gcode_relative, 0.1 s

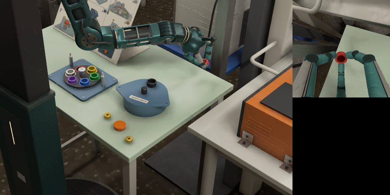R 511 -281 957, 42 -24 -88, -87 18 -46, 28, tips 0 -23 151, 19 11 150, -19 11 150. Base. Camera -804 -1128 1979, 60 52 -61, 66 -75 1

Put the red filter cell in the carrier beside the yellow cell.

G91 G1 X-3.1 Y13.3 Z6.0 A-1.4 B-2.9 C1.4 S13.5
